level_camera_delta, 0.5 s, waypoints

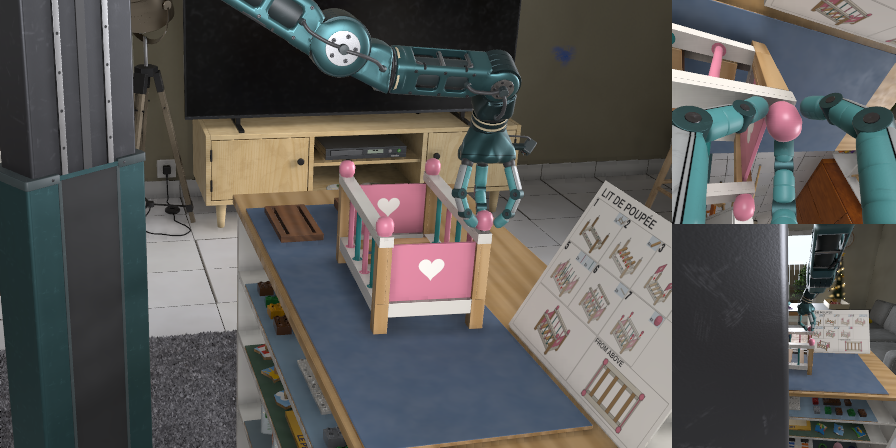R 271 586 1552, 2 96 -27, 0 -27 -96, 32, tips 0 -24 152, 21 12 152, -21 12 152. Base. Camera 795, 1 36 93, 100 -4 0

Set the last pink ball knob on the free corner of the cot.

R501499500498370501502t500498500i501500500m500501500 B500500500
